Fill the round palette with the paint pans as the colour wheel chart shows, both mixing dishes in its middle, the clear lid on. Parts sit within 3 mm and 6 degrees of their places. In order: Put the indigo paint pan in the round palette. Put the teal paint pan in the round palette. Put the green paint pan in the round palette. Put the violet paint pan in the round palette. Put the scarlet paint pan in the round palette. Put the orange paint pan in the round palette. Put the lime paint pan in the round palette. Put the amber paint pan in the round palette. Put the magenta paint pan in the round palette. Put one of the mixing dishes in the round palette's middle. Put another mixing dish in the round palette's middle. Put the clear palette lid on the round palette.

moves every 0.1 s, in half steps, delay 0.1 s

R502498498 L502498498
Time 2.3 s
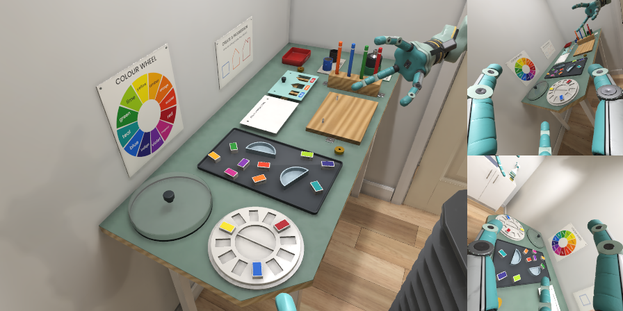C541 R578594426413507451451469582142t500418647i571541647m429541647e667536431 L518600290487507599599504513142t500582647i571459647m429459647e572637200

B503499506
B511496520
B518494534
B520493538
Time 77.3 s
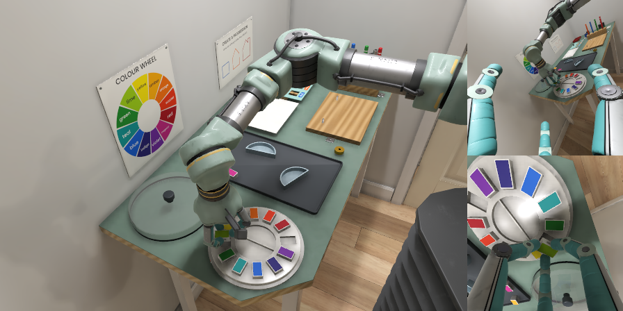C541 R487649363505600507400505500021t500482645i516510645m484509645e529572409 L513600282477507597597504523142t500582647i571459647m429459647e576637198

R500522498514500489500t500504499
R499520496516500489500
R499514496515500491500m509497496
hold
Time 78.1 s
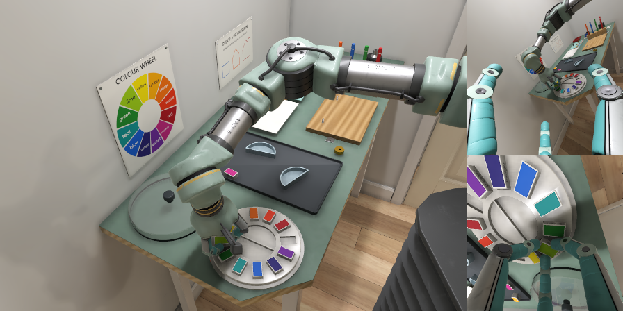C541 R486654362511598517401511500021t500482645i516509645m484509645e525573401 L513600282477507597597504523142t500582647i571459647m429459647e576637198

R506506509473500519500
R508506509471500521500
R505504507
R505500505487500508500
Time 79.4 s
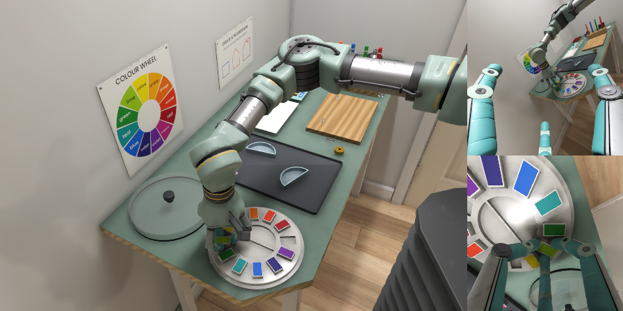C541 R487655363500600500400500500024t500481645i518510645m483510645e532577414 L513600283477507597597504523142t500582647i571459647m429459647e576637198

R503464504
R500454514500504500500t500496500i502502500m498502500
R499452529500510500500t500495501i503502501m497502501
R497456553500518500500t500495501i504502501m496502501
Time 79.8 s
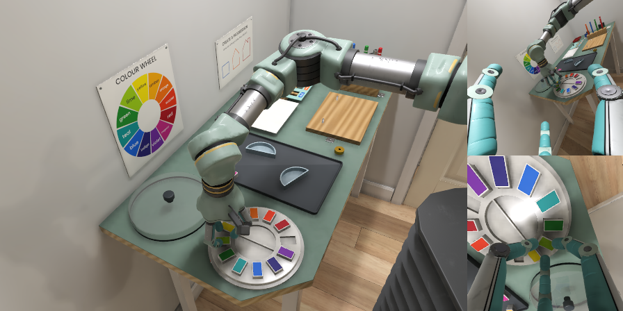C541 R486650364500600500400500500028t500478645i519511645m481511645e533575414 L513600282477507597597504523142t500582647i571459647m429459647e576637198

R495464578500526500500t500497501m497502501
R491476603500532500500i502501501
R488486620500538500500
R488494630500542500500
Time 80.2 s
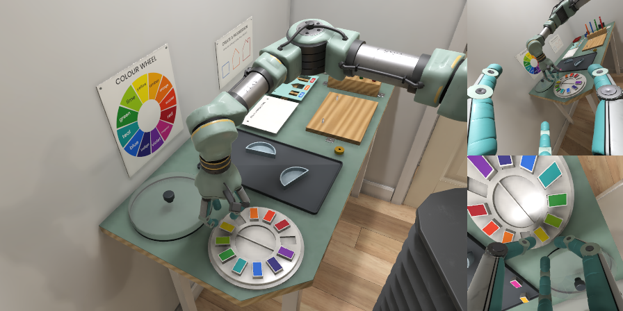C541 R485645375499600500401499513036t500474646i522513646m478513646e537572420 L513600282477507597597504523142t500582647i571459647m429459647e576637198

R488498634500544500500
R488498634500544500500
R486498634500544500500
R486498634500544500500
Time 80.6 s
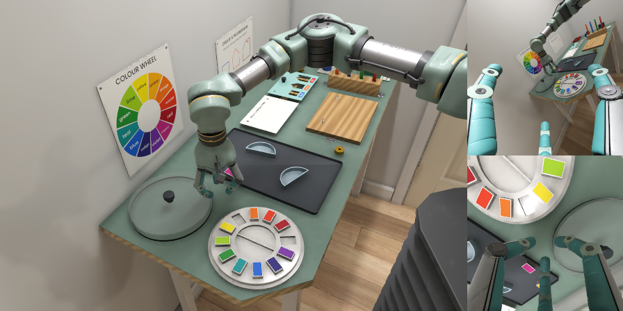C541 R483645395500600500407500536036t500474646i523513647m478513646e543572428 L513600283477507597597504523142t500582647i571459647m429459647e576637198

R487498636502544500500
R489498636502544500500
R488496632502544500500
R488496622500542502500
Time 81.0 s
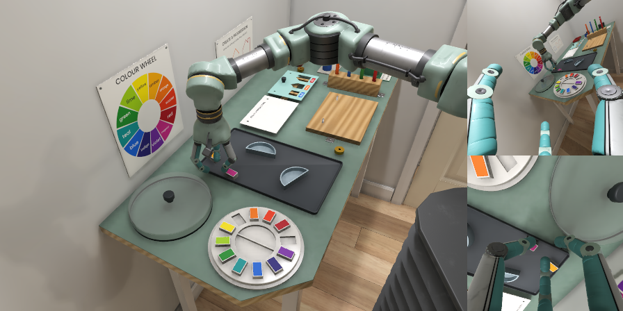C541 R480645416500600500417500556036t500474646i523513647m478513646e548572432 L513600283477507597597504523142t500582647i571459647m429459647e576637198

R490498607500536502500
R494498584500528502500
R496500561502520500500
R498502537502512500500
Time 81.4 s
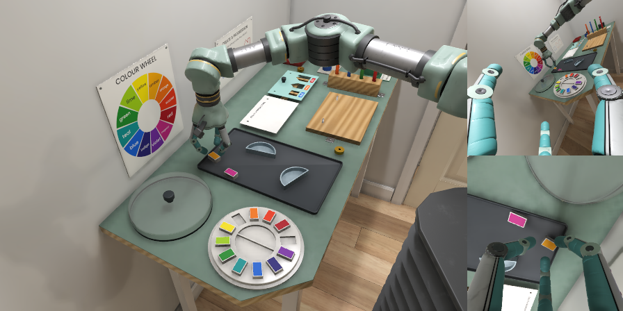C541 R478645433500600500429500571036t500474646i523513647m478513646e548574433 L513600283477507597597504523142t500582647i571459647m429459647e576637198

R499504516
hold
R502500500
hold
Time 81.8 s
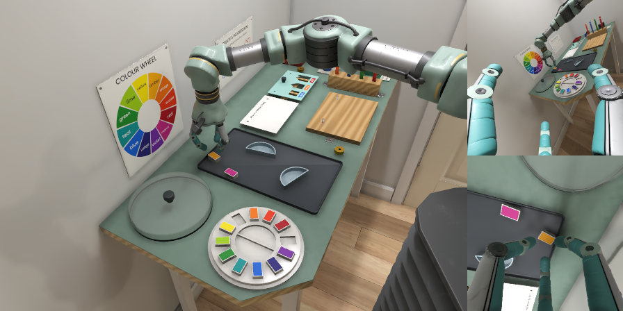C541 R478646436500600500432500574036t500474646i523513647m478513646e548574432 L513600283477507597597504523142t500582647i571459647m429459647e576637198

hold
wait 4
R504514497
R505530495
R505546495498502500500
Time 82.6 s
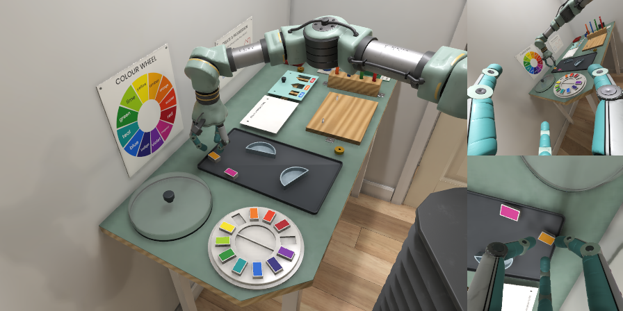C541 R478647436500600500432500574036t500474646i523513647m478513646e548575432 L513600283477507597597504523142t500582647i571459647m429459647e576637198

R503550495t500503500i496498500m503498500
R502542498t500509500m508495500
R502528498t500504500i495498500m505497500
Rt500504500i495497500m504498500
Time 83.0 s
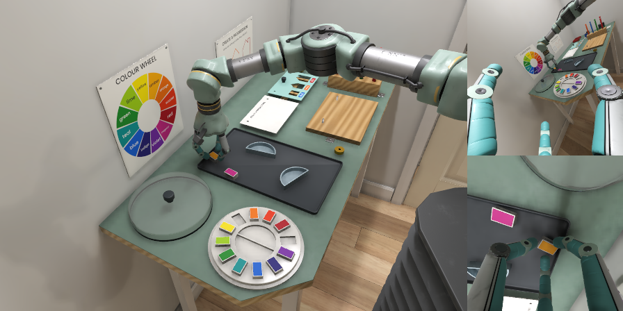C541 R478655436500600499433500574027t500480646i520511647m482511646e547579431 L513600283477507597597504523142t500582647i571459647m429459647e576637198

Rt500503500i495497500m503498500
R504500499t500501500i498499499m502499500
Rt500504498i494497496m506497497
Rt500507496i490495494m510494494
Ri490494495m511494495
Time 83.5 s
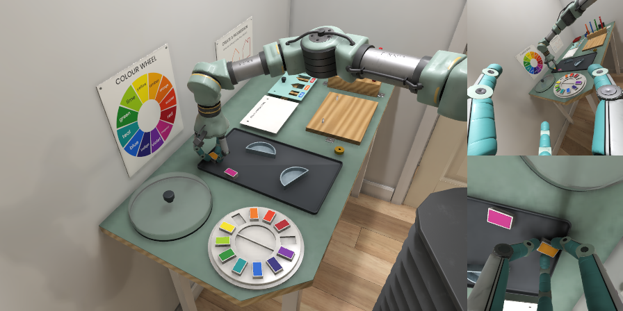C541 R478656435500600499433500574022t500482646i517510647m483509647e547580431 L513600283477507597597504523142t500582647i571459647m429459647e576637198

Rm510495495
Ri490495496
R502492498t500504498i492497496m508497496
R502478498t500503499i494498497m506498497
